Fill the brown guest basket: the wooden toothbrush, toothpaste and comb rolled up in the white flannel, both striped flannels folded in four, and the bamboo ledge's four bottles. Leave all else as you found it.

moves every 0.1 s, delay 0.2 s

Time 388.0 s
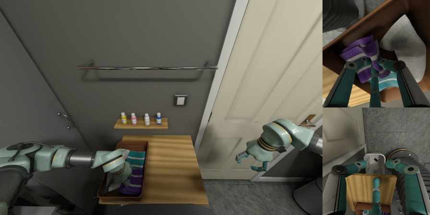C535 R605631320500600509449508414051t500466647i529517646m471517647e642561255 L451663313500599512400500501010t500509646i510488647m490489647e385584293 E500535

hold
hold
hold
hold
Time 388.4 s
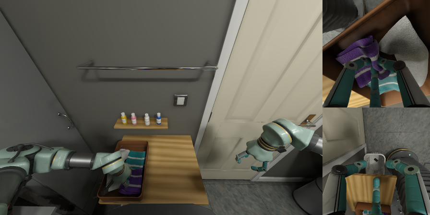C535 R605631320500600509449508414051t500466647i529517646m471517647e642561255 L450666313500599512400500501010t500509646i510488647m490489647e384585293 E500535

L498502499
L498505499
hold
L498503499
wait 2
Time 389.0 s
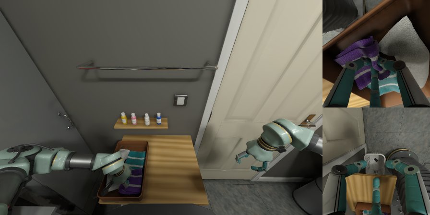C535 R605631320500600509449508414051t500466647i529517646m471517647e642561255 L449667313500599512400500501010t500509646i510488647m490489647e384585293 E500535

hold
hold
L499500499
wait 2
L500500499t500509498
hold
Lt500511499
Lt500516501i500503500
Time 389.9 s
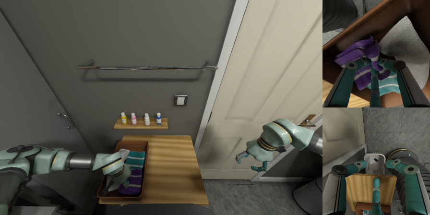C535 R605631320500600509449508414051t500466647i529517646m471517647e642561255 L449667314500599512400500501011t500511646i510489647m490489647e384586292 E500535

Lt500515502
hold
hold
hold
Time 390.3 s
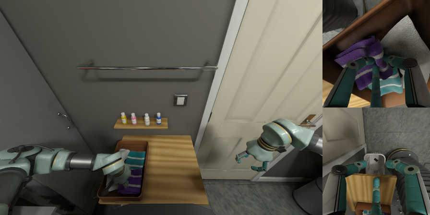C535 R605631320500600509449508414051t500466647i529517646m471517647e641561255 L450668314500599512400500501019t500529646i510493646m490494646e384586293 E500535

hold
hold
L499495499t500495500i506498501m494497501
L499490499t500499500i522489500m478488500
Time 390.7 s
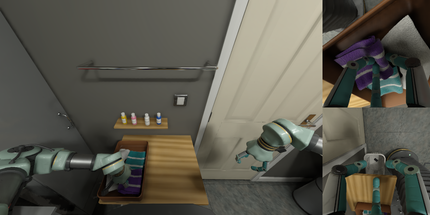C535 R605631320500600509449508414051t500466647i529517646m471517647e642561255 L450668314500599512400500501022t500533647i509493646m490494646e385586293 E500535

L498482499t500501500i526487499m475486499
L499475498i524488498m482491499
L499468498500502500500i508496500m495498500
L500464499501505501500i498501501m502501501
